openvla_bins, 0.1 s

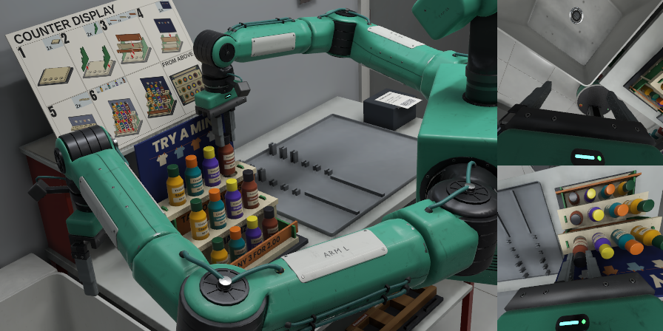R -52 -61 1620, 9 88 47, -69 39 -61, 23. L -228 164 1192, 8 88 46, 32 -46 83, 110. Base. Camera 939, -8 -88 -46

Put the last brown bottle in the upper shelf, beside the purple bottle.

129 130 128 128 131 130 0 128 128 128 128 128 128 255 128 128 128
